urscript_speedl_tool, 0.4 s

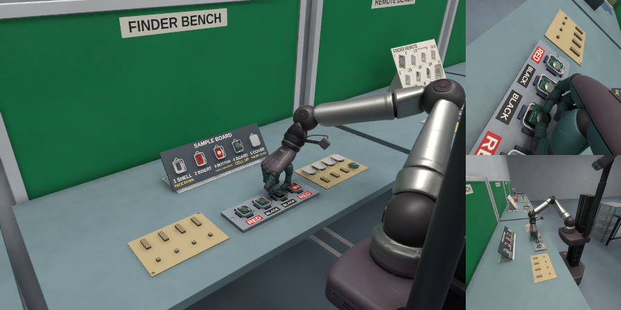R 126 600 922, 0 100 0, -81 0 -58, 7, tips 18 31 107, 18 61 108, 6 44 68, -10 42 60, -21 40 55. Base. Camera 625, -1 46 89, 100 1 0

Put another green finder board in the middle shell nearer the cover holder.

speedl(in_tool([-0.001, 0.000, 0.007, 0.00, 0.00, 0.00]), a=5)
rq_move(226)
set_thumb([0.000, -0.012, 0.005])
set_index([-0.002, 0.017, 0.003])
set_middle([0.000, 0.000, 0.000])
set_ring([0.000, 0.000, 0.000])
set_little([0.000, 0.000, 0.000])
set_base([0.000, 0.000, 0.000])
